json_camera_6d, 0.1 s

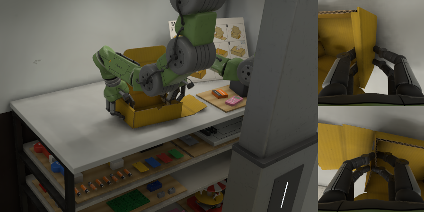R 53 -10 1773, -13 85 51, -71 28 -65, 0, tips 18 4 141, 18 17 144, -18 6 141, -18 -8 141. L -139 30 1674, 19 78 60, -81 47 -35, 5, tips 18 11 144, 18 -11 144, -18 -11 144, -18 10 144. Base. Camera 826, 8 -89 -45
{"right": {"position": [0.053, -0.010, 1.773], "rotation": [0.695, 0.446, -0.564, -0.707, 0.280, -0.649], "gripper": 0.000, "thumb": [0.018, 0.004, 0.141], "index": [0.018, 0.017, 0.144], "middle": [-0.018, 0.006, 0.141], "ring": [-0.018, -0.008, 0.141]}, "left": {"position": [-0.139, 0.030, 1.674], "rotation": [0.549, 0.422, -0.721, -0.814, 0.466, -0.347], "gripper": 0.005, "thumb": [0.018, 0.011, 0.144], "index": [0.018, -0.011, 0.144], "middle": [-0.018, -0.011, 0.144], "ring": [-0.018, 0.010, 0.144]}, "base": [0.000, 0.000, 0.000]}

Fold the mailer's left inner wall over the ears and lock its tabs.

{"right": {"position": [0.053, -0.007, 1.773], "rotation": [0.695, 0.446, -0.563, -0.707, 0.283, -0.648], "gripper": 0.000, "thumb": [0.018, 0.017, 0.132], "index": [0.018, 0.000, 0.138], "middle": [-0.018, -0.005, 0.135], "ring": [-0.018, 0.005, 0.135]}, "left": {"position": [-0.140, 0.030, 1.674], "rotation": [0.550, 0.421, -0.721, -0.810, 0.477, -0.340], "gripper": 0.000, "thumb": [0.018, 0.002, 0.140], "index": [0.018, 0.003, 0.138], "middle": [-0.018, 0.003, 0.138], "ring": [-0.018, -0.005, 0.137]}, "base": [0.000, 0.000, 0.000]}
